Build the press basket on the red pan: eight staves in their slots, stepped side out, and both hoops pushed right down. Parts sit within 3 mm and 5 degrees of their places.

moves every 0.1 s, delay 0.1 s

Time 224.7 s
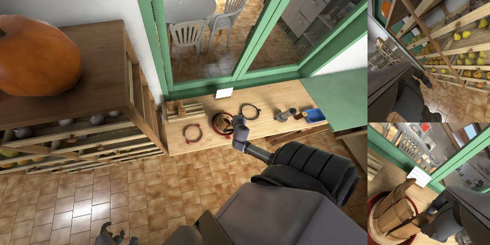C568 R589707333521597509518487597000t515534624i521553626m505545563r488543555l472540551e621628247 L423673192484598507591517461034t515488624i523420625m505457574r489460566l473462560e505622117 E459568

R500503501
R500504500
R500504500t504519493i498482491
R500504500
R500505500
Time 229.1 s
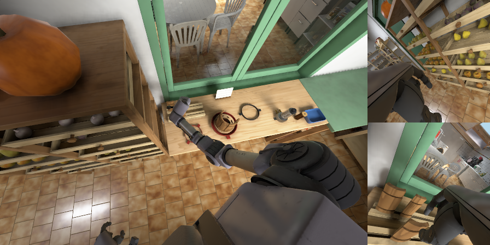C568 R496704365501600502516498599016t515524624i522568626m505544574r489540566l473538559e538647273 L423673192484598507591517461034t515488624i523420625m505457574r489460566l473462560e505622117 E459568

hold
R501502500
R500505500
R500509500
R500513501t500501500i500498500
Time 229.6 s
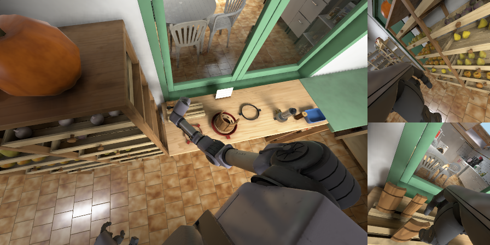C568 R496705365500600502516498599016t515524624i522568626m505544574r489540566l473538559e538647273 L423673192484598507591517461034t515488624i523420625m505457574r489460566l473462560e505622117 E459568

R501515501i500499500
R500515500t501505499i500495499r500500499
R500514500t500501500i500499500r500499500
R500512500t500503500i500497500r500499500
R500508500t500502501i500497501r500500501
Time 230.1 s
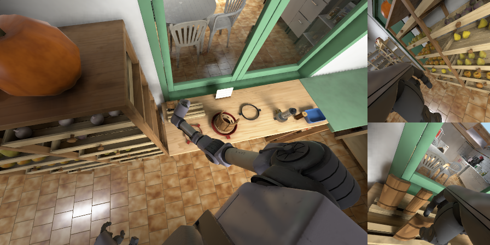C568 R496713366500600502516498599012t515527624i522565625m505544574r489540566l473538559e537646275 L423673192484598507591517461034t515488624i523420625m505457574r489460566l473462560e505622117 E459568

R500504500t500503500i500496500r500501500
Rt500504500i500495500
Rt500504500i500494500
R500500500t500504500
Rt500504500i500494500
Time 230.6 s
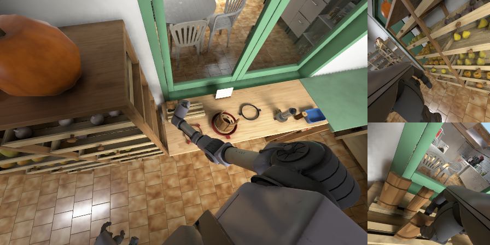C568 R496715366500600502516498599004t515532624i521558626m505544574r489540566l473538559e537646275 L423673192484598507591517461034t515488624i523420625m505457574r489460566l473462560e505622117 E459568

Rt500504500i500494500
Rt500501500i500496499
Rt501508497i499490495m500500499r500500498l500500499
Rt502515495i499484492m500500497r500500497l500500497
Rt503520493i499483491
